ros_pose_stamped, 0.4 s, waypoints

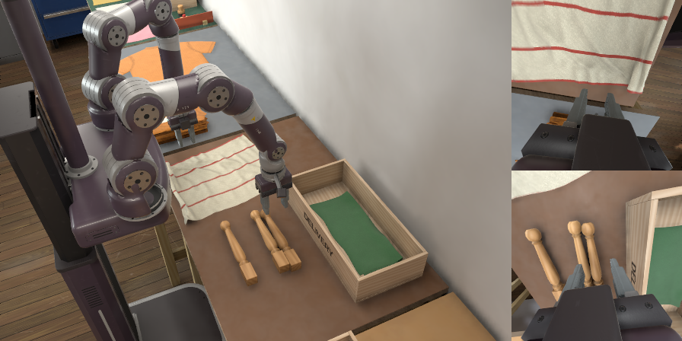R 425 -146 905, 0 -1 -100, 100 4 0, 50. L 272 297 888, 0 0 -100, -100 -4 0, 35. Base. Camera 67 -1070 1923, 24 71 -66, 93 -37 -6
right_pose: {position: {x: 0.4246, y: -0.1465, z: 0.9047}, orientation: {x: 0.692, y: 0.722, z: -0.001, w: 0.004}}
right_gripper: {position: 0.0495}
left_pose: {position: {x: 0.2719, y: 0.2968, z: 0.8882}, orientation: {x: 0.719, y: -0.695, z: 0.000, w: 0.001}}
left_gripper: {position: 0.0345}
base: {forward: 0.0000, left: 0.0000, turn_left: 0.000}

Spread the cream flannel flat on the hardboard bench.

right_pose: {position: {x: 0.4839, y: -0.0168, z: 0.9160}, orientation: {x: 0.666, y: 0.746, z: 0.003, w: 0.003}}
right_gripper: {position: 0.0355}
left_pose: {position: {x: 0.3952, y: 0.3131, z: 0.8896}, orientation: {x: 0.746, y: -0.666, z: -0.001, w: 0.002}}
